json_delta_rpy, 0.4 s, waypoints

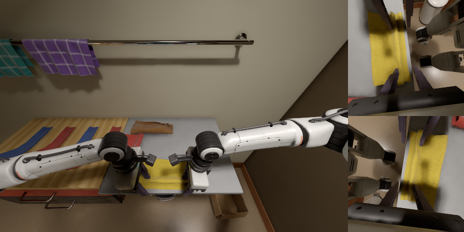R 318 -47 784, -5 17 -98, 100 1 -5, 50. L 316 114 785, -4 -17 -99, -100 -1 5, 50. Base. Head 0 42. Camera 154 0 1303, 74 0 -67, 0 -100 0

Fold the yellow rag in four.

{"right": {"position": {"x": -21.1, "y": -0.3, "z": -0.4}, "rotation": {"roll": -0.1, "pitch": 0.1, "yaw": 0.0}}, "left": {"position": {"x": -20.5, "y": -0.3, "z": -0.7}, "rotation": {"roll": 0.0, "pitch": 0.1, "yaw": 0.0}}}
